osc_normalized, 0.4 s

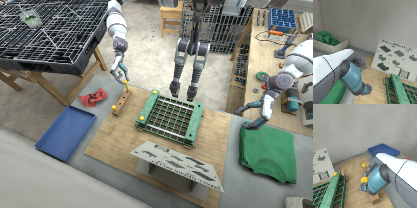R 494 -352 961, 36 65 -67, 87 -49 0, 9, tips 21 37 153, 23 80 154, 9 54 80. L 543 414 993, 32 -63 -71, -89 -46 1, 60, tips 21 -18 153, 30 -98 155, 6 -99 155. Base. Camera 1027 136 1726, -48 -23 -85, -37 93 -5

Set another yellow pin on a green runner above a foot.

[-0.017, 0.408, 0.215, -0.003, 0.001, 0.168, 1.00, 0.000, 0.000, 0.000, 0.000, 0.000, 0.000, 0.000, 0.006, -0.002, 0.000, 0.000, 0.000, 0.000, 0.000, 0.000, -0.02, 0.000, 0.000, 0.000, 0.000, 0.000, 0.000, 0.000, 0.000, 0.000, 0.000, 0.000, 0.000]
